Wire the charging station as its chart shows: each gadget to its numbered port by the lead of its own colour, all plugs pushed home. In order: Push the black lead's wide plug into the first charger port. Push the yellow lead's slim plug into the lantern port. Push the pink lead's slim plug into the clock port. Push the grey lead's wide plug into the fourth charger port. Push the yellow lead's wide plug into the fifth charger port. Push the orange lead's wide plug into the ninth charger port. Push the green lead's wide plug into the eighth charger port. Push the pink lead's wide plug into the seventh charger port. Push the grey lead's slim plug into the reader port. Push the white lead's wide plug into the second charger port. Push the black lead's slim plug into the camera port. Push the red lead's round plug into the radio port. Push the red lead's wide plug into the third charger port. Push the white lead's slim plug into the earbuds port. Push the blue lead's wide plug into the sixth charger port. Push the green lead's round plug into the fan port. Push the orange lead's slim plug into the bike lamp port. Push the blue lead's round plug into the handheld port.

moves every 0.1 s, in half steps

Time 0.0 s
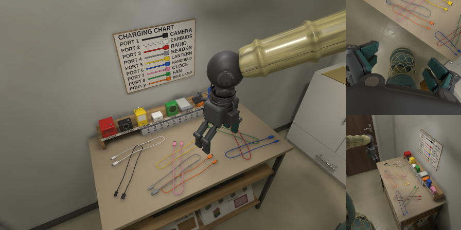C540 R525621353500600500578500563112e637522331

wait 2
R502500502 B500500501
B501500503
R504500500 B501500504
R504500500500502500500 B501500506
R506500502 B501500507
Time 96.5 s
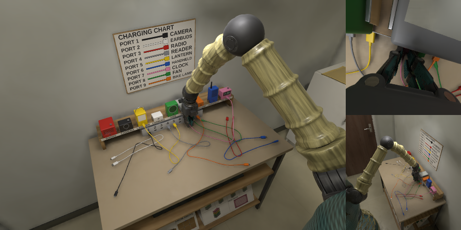C540 R510709472496599509591500541015e547559398

hold
hold
hold
hold
R500500500502500500500
R500500498
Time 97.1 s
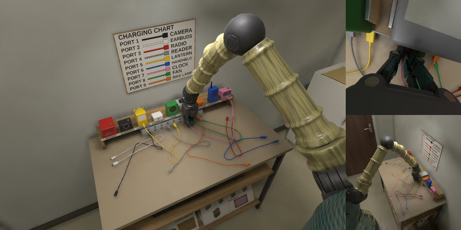C540 R510709472495599510591500542015e547559398

hold
hold
R502498498500500500515
R502496498
R500480498
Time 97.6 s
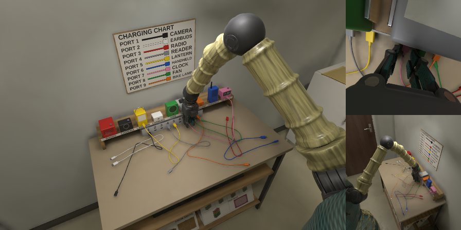C540 R510709472495599511591500541030e547558398

R500458496
R500434496
R502416496
R500410492500496500500
R496414480500488500500
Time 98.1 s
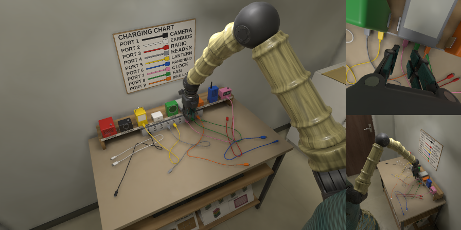C540 R510692471494599511591500542030e552549389

R485436448498462498500
R471460416498436498500
R463482397498422498500
R464494391496418498500
R462500389496416496500
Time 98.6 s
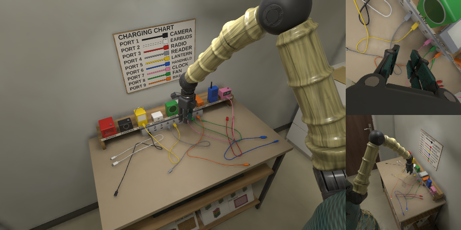C540 R503682449492599506554500584030e565539384

R462500389498414496500
R462498389498414498500
R464498389498416498500
R464500391498416496500
R464502391498416496500
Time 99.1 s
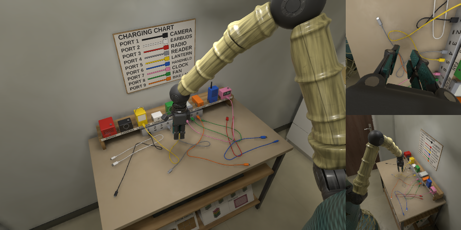C540 R494682419494600499477499597030e571536384

R464504391500418498500e496504506
R465510397500422498500e486508504
R475530424500442498500e472518510
R485552454498464498500e462526515
R492560480498484500500e462528517
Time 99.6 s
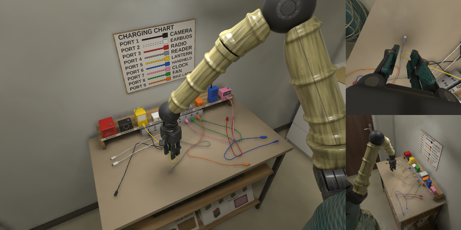C540 R486688397498600498426500567030e565539385

R498558494e464526517
R500552498e466524514
R500550500e468524510
R500548500e468524508
R502542500
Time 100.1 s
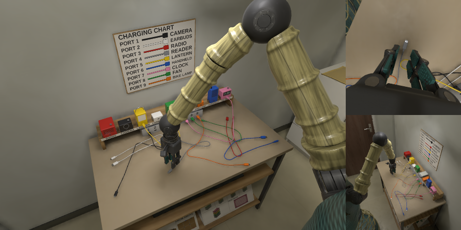C540 R486703396498600497425500566030e555546388

R502530498
R500520498
hold
hold
hold
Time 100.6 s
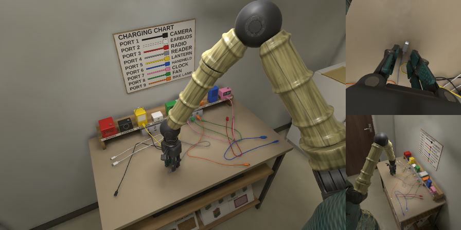C540 R486707396498600497425500566030e552549389

R504510502500498500488
R504520506
R502522506
R502520502
R502516500
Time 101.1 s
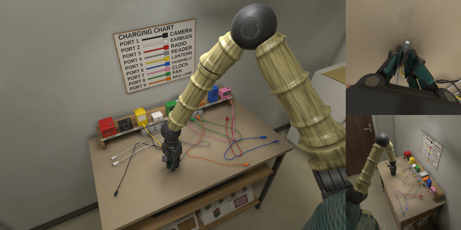C540 R487712397498600497424500565018e550551390

R500512500
hold
hold
hold
R500506498498500500482
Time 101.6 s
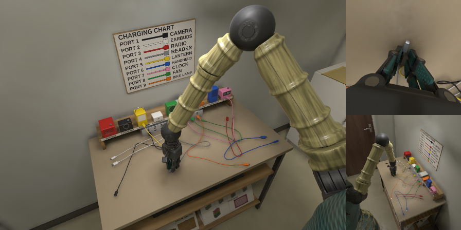C540 R486713397498600498424500565018e549552390

R500506496
hold
R502502496
R502484496
R500462498
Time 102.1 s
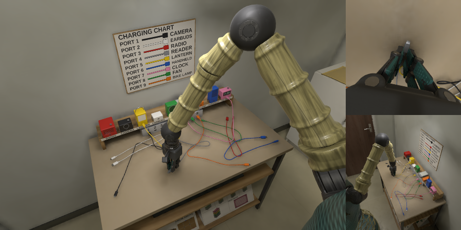C540 R486712397498600497424500565011e550551390

R500434500
R500416498
R500410498
R502414506500504498500
R514424530500524498500
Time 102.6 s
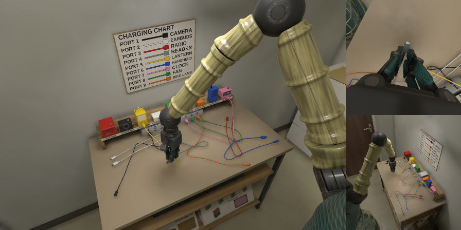C540 R487691397497600497425500566011e564541387

R527438556500548500500
R537466577500568500500
R543488593500580498500
R547502599502584498500
R549502599502584498500
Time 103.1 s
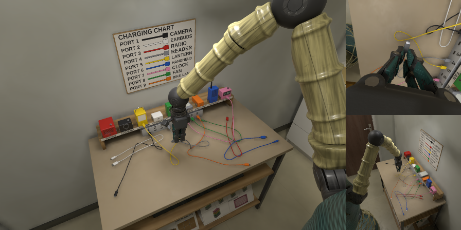C540 R496682418496600498478501598011e572536384

R549500597502584498500
R547500597502584498500
R547502597502584498500
R549502599502586498500e464514491
R549500599502584500500e460518497
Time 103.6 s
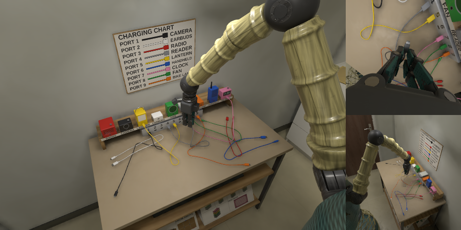C540 R509683445497600501554501584011e566538383

R545504597502580498500e458524503
R533514590502568498500e456532517
R519526580502552498500
R505530560502530500500
R495530538502512500500
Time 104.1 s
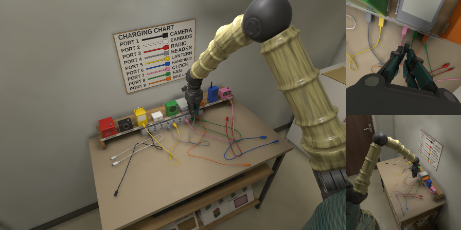C540 R516687468498600503590500543011e556546389

R494522522502504500500
R494514510
R498504504
R500500500
hold
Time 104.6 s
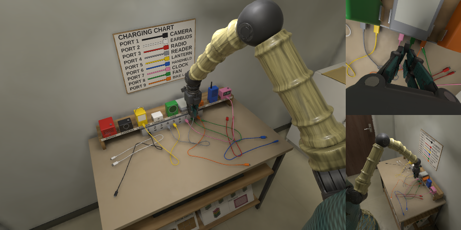C540 R515691471498600503591500541011e554549392

hold
hold
R498498502
R494496504
R490494504498500500500
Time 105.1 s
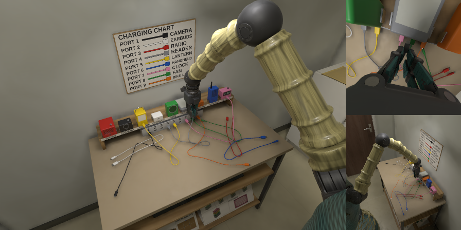C540 R514690472498600503591500541011e554550392

R490494504
R492496504
R494498506500498500500
R496500508
R496500510500500500500
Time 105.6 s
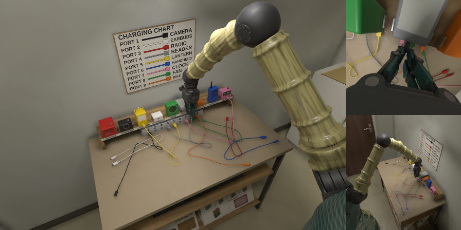C540 R513690473499600502591500542011e553551393

R496500510
R494500512
R494500514
R494500514
R500500500500500500500
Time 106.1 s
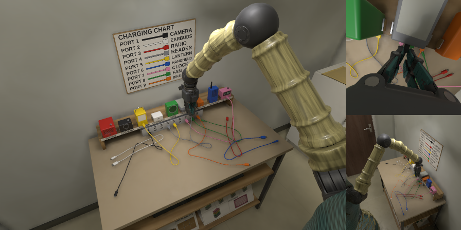C540 R512689474499600501591500542011e553552394

R500502500502500500500
hold
hold
hold
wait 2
R500500498502500500500
